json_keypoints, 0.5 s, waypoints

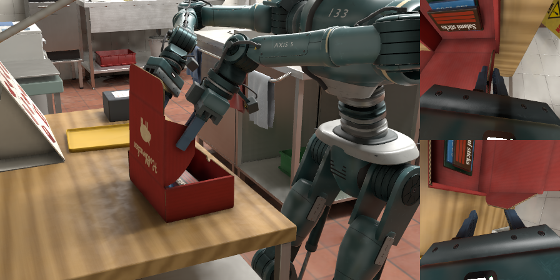R 503 -163 157, 62 32 -72, 64 32 69, 58. L 532 107 167, 54 -18 -82, 33 94 1, 13. Base. Camera 930 996 523, -43 -83 -34, -89 46 0
{"right": {"points": [428.9, -201.4, 242.9, 477.5, -175.6, 129.3, 528.1, -150.4, 183.7]}, "left": {"points": [467.1, 128.8, 266.2, 537.1, 122.6, 167.5, 526.2, 91.4, 167.3]}, "base": [0.0, 0.0, 0.000]}

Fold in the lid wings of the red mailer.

{"right": {"points": [429.5, -187.0, 241.9, 477.1, -160.8, 127.9, 527.6, -134.6, 182.1]}, "left": {"points": [461.8, 89.4, 266.0, 529.5, 99.0, 166.9, 529.3, 79.0, 166.8]}, "base": [0.3, -0.1, 0.000]}
